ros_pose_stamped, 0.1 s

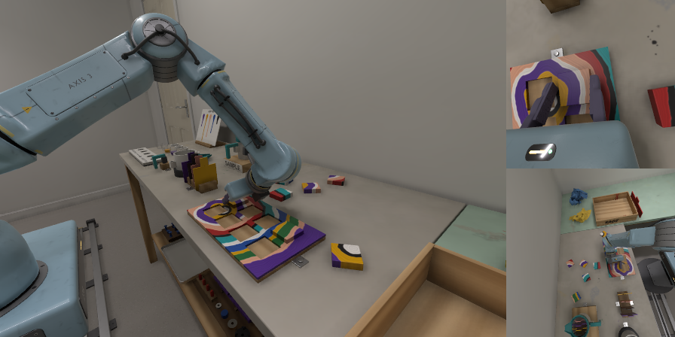R 573 1 31, 0 77 -64, 100 0 0, 53. Camera 252 -495 302, 56 77 -32, 79 -60 -6
pose: {position: {x: 0.5731, y: 0.0007, z: 0.0312}, orientation: {x: -0.642, y: -0.640, z: -0.299, w: 0.298}}
gripper: {position: 0.0531}

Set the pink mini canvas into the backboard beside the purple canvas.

pose: {position: {x: 0.5805, y: -0.0025, z: 0.0470}, orientation: {x: -0.654, y: -0.626, z: -0.306, w: 0.293}}
gripper: {position: 0.0641}
